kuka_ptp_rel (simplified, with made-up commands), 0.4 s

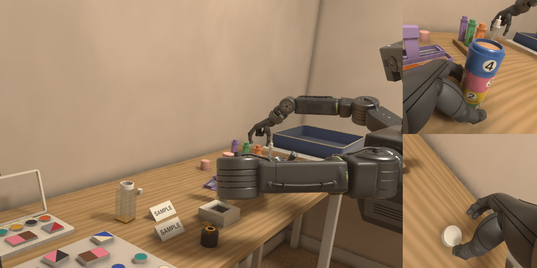R joints 110 42 -117 67 105 -47 6, 680 -286 68, 0 1 -100, 96 26 0, 58, tips 12 4 104, 20 75 105, 6 75 105, -8 34 56, -18 33 50. L joints 85 53 -102 134 27 -33 124, 418 -2 21, -11 -78 -61, -99 14 0, 52, tips 12 -7 104, 20 -72 105, 6 -72 105, -8 -34 55, -18 -33 50. Torso joints 537. Base. Camera -162 1094 432, 63 -75 -21, -75 -66 10

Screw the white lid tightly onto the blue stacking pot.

R: PTP_REL {A1 -2.44, A2 0.07, A3 -0.16, A4 -0.09, A5 -1.07, A6 2.45, A7 0.10}
R: GRIP(53.8)
R: SET_thumb({thumb_x 0.1, thumb_y 3.5, thumb_z 0.0})
R: SET_index({index_x 0.0, index_y -0.9, index_z 0.0})
R: SET_middle({middle_x 0.0, middle_y -1.2, middle_z 0.0})
L: PTP_REL {A1 -0.47, A2 0.51, A3 0.07, A4 0.31, A5 -0.80, A6 -0.52, A7 0.05}
L: GRIP(50.6)
L: SET_thumb({thumb_x -0.1, thumb_y -1.1, thumb_z 0.0})
L: SET_middle({middle_x -0.2, middle_y 0.9, middle_z 0.2})
